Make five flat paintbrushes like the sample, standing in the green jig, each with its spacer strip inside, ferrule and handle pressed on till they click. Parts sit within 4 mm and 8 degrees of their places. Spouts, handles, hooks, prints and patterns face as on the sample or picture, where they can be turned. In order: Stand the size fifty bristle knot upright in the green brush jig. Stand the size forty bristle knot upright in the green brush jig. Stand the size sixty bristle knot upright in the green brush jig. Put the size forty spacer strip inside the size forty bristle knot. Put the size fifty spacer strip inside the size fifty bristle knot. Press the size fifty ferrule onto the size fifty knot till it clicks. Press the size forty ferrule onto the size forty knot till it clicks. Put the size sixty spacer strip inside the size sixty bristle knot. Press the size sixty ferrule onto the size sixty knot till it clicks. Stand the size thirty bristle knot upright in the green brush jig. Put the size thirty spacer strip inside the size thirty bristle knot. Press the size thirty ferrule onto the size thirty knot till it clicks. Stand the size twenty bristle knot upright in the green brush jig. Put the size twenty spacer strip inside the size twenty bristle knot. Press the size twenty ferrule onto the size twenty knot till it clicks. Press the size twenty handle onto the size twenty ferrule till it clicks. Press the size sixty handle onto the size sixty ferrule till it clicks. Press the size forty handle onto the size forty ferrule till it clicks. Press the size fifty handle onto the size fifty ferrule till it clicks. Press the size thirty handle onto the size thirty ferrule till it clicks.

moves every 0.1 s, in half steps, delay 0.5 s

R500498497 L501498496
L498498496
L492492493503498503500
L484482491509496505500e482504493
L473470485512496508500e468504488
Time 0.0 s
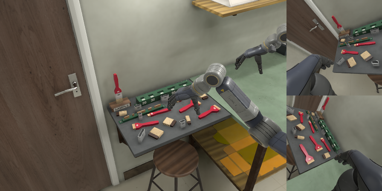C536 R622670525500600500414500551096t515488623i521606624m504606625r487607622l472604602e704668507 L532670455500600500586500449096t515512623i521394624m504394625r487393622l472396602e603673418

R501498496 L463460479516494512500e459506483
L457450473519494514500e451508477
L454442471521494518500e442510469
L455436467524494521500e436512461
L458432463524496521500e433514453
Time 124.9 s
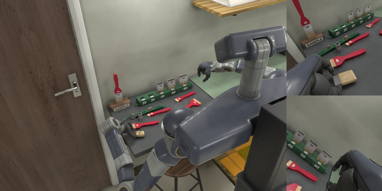C536 R569696552486596526451470582016t515525624i515568625m506544574r490540566l479539560e664669494 L470729481542590507515501401012t515472624i516435625m507456571r490460563l479461556e474709382

L519472540515518526500i501506498m500499499r499499499l500499499
L519474543513518527500i501505499
L520478544515518529500i501506499r500499499
L520482544516518527500t501493498i501507498m500500499r500499499
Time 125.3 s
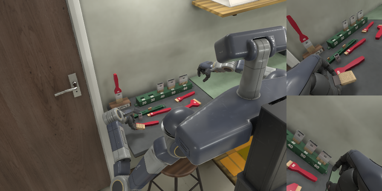C536 R569696552486596526451470582016t515525624i515568625m506544574r490540566l479539560e664669494 L472719487530595510503510401012t515473624i515434625m507456567r490460560l479460554e468705386

L520484544515518526500t501492498i501509497m500500498r500499498l500500499
L520484544515518526500t501490498i501510497
L522486545516518527500t501488497i501511497l500499499e490484533
L521488547516518527500t501487497i502512497r500499499e491484532
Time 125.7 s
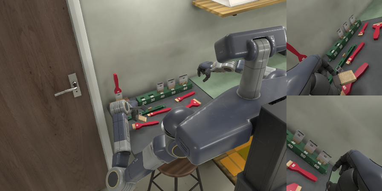C536 R570696552486596526451470582016t515525624i515568625m506544574r490540566l479539560e664669494 L475713497511598518486519403012t515473624i515434625m507455565r490459559l478459553e464701393

L519490545516518527500e495486533
L519492545515518526500t501487497
L519494545513518527500
L522496545515518529500
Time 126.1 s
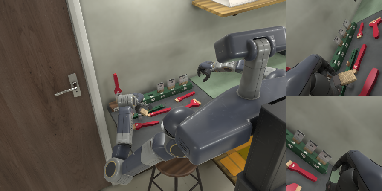C536 R570696552486596526451470582016t515525624i515568625m506544574r490540566l479539560e664669494 L479709508494596528468525409012t515473624i515435625m507455564r490458557l478459552e462698400

L519496545516518527500
L519496545515518526500
L519498545515518526500
L519500545516518527500
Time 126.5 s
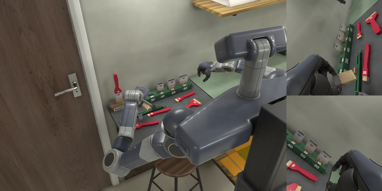C536 R570696552486596526451470582016t515525624i515568625m506544574r490540566l479539560e664669494 L483707519479589541450526418012t515472624i515435625m507455563r490457556l478458551e460694408

L518500547516518527500
L518502547515518526500
L519504545515518526500e503478534
L519504545516518527500t501489497i502511497m500499499
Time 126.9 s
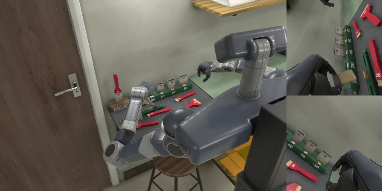C536 R570696553486596526451470582016t515525624i515568625m506544574r490540566l479539560e664669494 L487706530468578554434522429011t515472624i515435625m507455563r490457556l478458551e460692415

L517506544515518526500t501494499i501507499
L514510539512516523500t500495499i500506499m500500501
L511514530510512519500r500501501l501501501
L507516516506508511500m500501502
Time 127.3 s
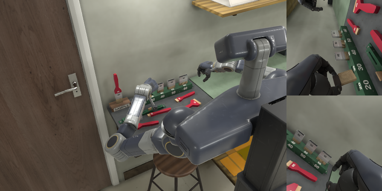C536 R570696553486596526451470582016t515525624i515568625m506544574r490540566l479539560e664669494 L491706542462564567420514441011t515472624i515435625m507455563r490457556l478458551e462689423

L502512504
L501506498502500501500
hold
hold
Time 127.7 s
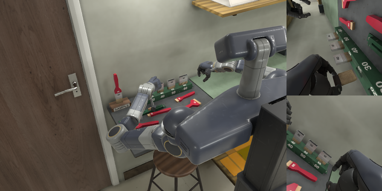C536 R570696553486596526451470582016t515525624i515568625m506544574r490540566l479539560e664669494 L494707553460548578412503453013t515473624i515434626m507455563r490457556l478458551e463684430

hold
L497498497493502496500
L497500497485504493500
L497504497
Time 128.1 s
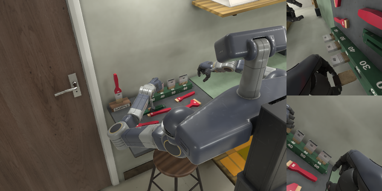C536 R570696553486596526451470582016t515525624i515568625m506544574r490540566l479539560e664669494 L495710556460544581410499456012t515473624i515434626m507456565r490458557l479459552e464684432

L500510497
L501512496498500499500
L501512496
L500518497
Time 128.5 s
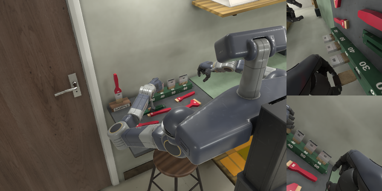C536 R570696553486596526451470582016t515525624i515568625m506544574r490540566l479539560e664669494 L495710556461546580410499457012t515473624i515434626m507456565r490458557l479459552e463682432

L501524498
L501526498
L500524497
L500514497
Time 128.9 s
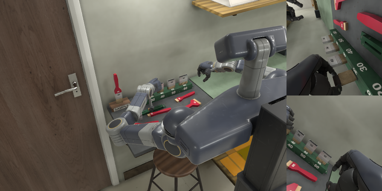C536 R570696553486596526451470582016t515525624i515568625m506544574r490540566l479539560e664669494 L495712556464551578409499458012t515473624i515434626m507456565r490458557l479459552e462679434

hold
hold
L501500496
Lt501496499i501505499r500500501
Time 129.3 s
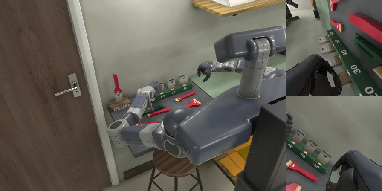C536 R570696553486596526451470582016t515525624i515568625m506544574r490540566l479539560e664669494 L495717556464551578409499458012t515473624i515434626m507456565r490458557l479459552e463681433

L500498497t500499500i500502500r500500501
L501496498t500501500i500499500r500500499
Lt500502500i500498500r500500499
Lt500503500i500497500
Lt500503500i500497500
Lt500502500i500497500m500500502r500500502l500501502
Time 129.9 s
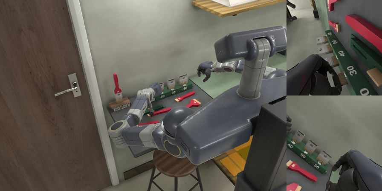C536 R570696553486596526451470582016t515525624i515568625m506544574r490540566l479539560e664669494 L495719556464551578409499458012t515473624i515434626m507456565r490458558l479459552e464682433

L500496497t500502500i500497500m500501505r500500504l501502503
L500488497t500505500i500495500m500500506r500501503l500501505
L501478496m499500506r500503504l500501504
L500466494497496497500m499500504r500502504l500500504
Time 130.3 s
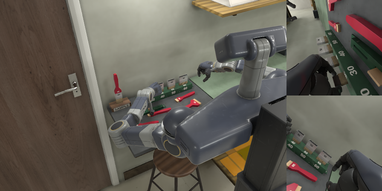C536 R570696553486596526451470582016t515525624i515568625m506544574r490540566l479539560e664669494 L495719556464551578409499458016t515475624i515432626m507456565r490458557l479459552e464682433

L499462492495492493500t500494500i500507500m500500503r500500504
L500468487490486487500
L500478484484482481500t501493499i501507499m500500501e500494506
L499488483484478478500t500498500i500505499e502496504
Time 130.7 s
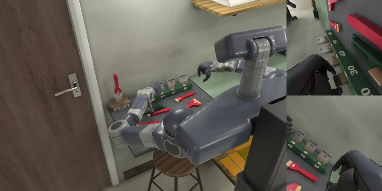C536 R570696553486596526451470582016t515525624i515568625m506544574r490540566l479539560e664669494 L495718556464551578409499458021t514478624i515427626m507456569r490459561l479461555e464682433

L499492480484476478500t500497500i500505500
L499494480483474477500
L499494480486474477500t500496500
L499496480487474478500t500498500i500503499
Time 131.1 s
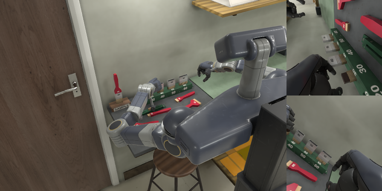C536 R570696553486596526451470582016t515525624i515568625m506544574r490540566l479539560e664669494 L495711554462556573412503452018t514476624i515430626m506456574r490460565l479461559e463681433

L497496482486474480500t501493499i501508498m500500498r500500499l500500499
L499498480486472480500t500499500i500502500m500500501r500500501l500501500
L499498480487472478500t500496499i500504499m500500499r500500499l500500499
L497500482487472478500t499502501i499495501m500500501r500500501l500500501
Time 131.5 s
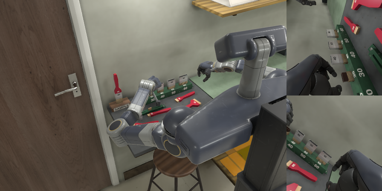C536 R570696553486596526451470582016t515525624i515568625m506544574r490540566l479539560e664669494 L494710550461572558423509437011t515473624i515436626m506457574r490460566l479461559e463681434

L497500482489470480500t500501501
L496502480490470481500
L496504480490470481500e503502505
L497504482492470482500e503500505
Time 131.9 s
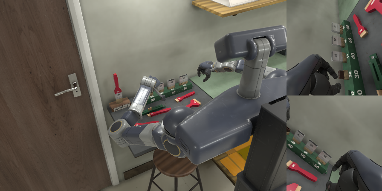C536 R570696553486596526451470582016t515525624i515568625m506544574r490540566l479539560e664669494 L494710545463583542440513421003t515468624i516442625m506457573r490460565l478461559e465682434

L497504482492470482500
L497506482492468482500
L497508482493468484500
L497510482493468484500
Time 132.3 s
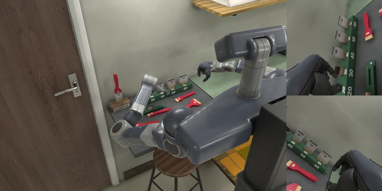C536 R570696553486596526451470582016t515525624i515568625m506544574r490540566l479539560e664669494 L493711541470592526462514409006t515469625i515438625m506456574r490460566l478461560e466684435

L496510483493466484500
L496512483495466485500
L496514483496466486500
L496514486495466488500e509506505
